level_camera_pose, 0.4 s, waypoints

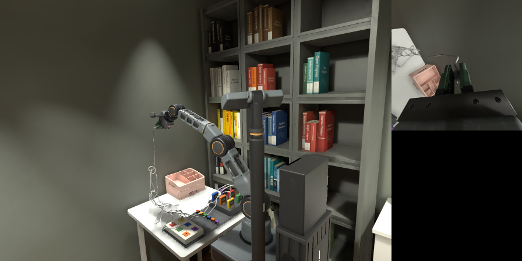R -239 206 1352, -67 52 54, -28 -84 46, 15. Base. Camera 762, -1 18 98, 100 6 0
R440551588433552554472416546015 B500500500

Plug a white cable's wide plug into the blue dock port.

R449574587455580539473447580000
